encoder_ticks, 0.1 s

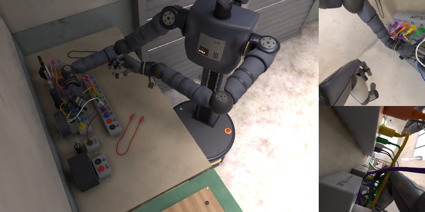R joints 28 43 3 55 111 -78 -157, 625 -449 69, 90 23 -37, -21 97 10, 1, tips 17 34 106, 18 56 108, 7 45 63, -10 43 56, -22 42 51. L joints 84 -7 -97 96 156 39 -167, 462 -323 289, 87 -48 13, 48 88 0, 11, tips 17 -28 106, 18 -66 108, 7 -44 74, -10 -40 66, -21 -39 60. Torso joints 710. Base. Camera 1068 285 1214, -49 -29 -82, -51 86 0
2370,2541,2080,2669,3313,1155,261,1,17,34,106,18,56,108,7,45,63,-10,43,56,-22,42,51,3006,1972,939,3141,3828,2496,145,11,17,-28,106,18,-66,108,7,-44,74,-10,-40,66,-21,-39,60,710,0,0,2048

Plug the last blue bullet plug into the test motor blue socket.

2366,2547,2085,2690,3315,1157,279,0,18,42,102,20,47,103,7,45,63,-10,43,56,-21,41,52,3006,1972,939,3141,3829,2496,145,12,17,-28,106,18,-66,107,7,-43,73,-10,-41,66,-21,-39,60,710,0,0,2048
